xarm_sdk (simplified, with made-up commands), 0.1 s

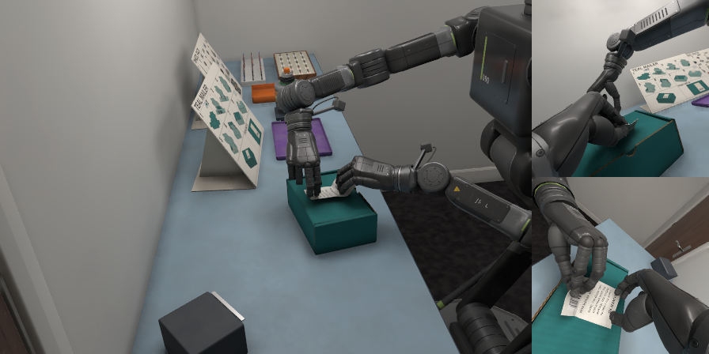R 536 109 1010, 0 0 -100, -2 100 0, 30, tips 15 24 125, 24 69 126, 6 70 126, -10 40 66, -21 39 60. L 452 91 1007, 55 -51 -66, -74 7 -67, 0, tips 15 -39 124, 21 -49 125, 4 -50 126, -12 -46 121, -27 -49 109. Base. Camera 636 1141 1617, 1 -88 -48, -100 4 -8
right.set_servo_cartesian([535.5, 109.5, 1009.8, -179.8, -0.2, -178.9])
right.set_gripper_position(269)
right.move_thumb(14.8, 24.1, 124.5)
right.move_index(23.9, 69.2, 125.6)
right.move_middle(6.2, 69.7, 125.7)
right.move_ring(-9.6, 40.1, 65.8)
right.move_little(-21.2, 39.1, 59.9)
left.set_servo_cartesian([452.1, 91.0, 1006.8, -134.5, -20.1, -114.4])
left.set_gripper_position(0)
left.move_thumb(15.2, -39.2, 124.4)
left.move_index(20.6, -49.4, 125.2)
left.move_middle(3.6, -50.2, 126.1)
left.move_ring(-12.1, -45.5, 120.6)
left.move_little(-27.1, -49.4, 109.1)
base.move(0.0, 0.0, 0.0)

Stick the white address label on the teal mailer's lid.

right.set_servo_cartesian([535.5, 109.6, 1009.8, -179.9, -0.2, -178.9])
right.set_gripper_position(271)
right.move_thumb(14.9, 24.2, 124.6)
right.move_index(23.9, 69.1, 125.6)
right.move_middle(6.3, 70.3, 125.6)
right.move_ring(-9.7, 40.1, 65.9)
right.move_little(-21.0, 39.2, 60.0)
left.set_servo_cartesian([451.9, 90.7, 1006.6, -134.5, -20.1, -114.4])
left.move_thumb(17.1, -55.3, 118.4)
left.move_index(20.2, -45.0, 123.1)
left.move_middle(4.1, -45.7, 123.9)
left.move_ring(-11.8, -44.1, 119.9)
base.move(0.0, 0.1, 0.0)
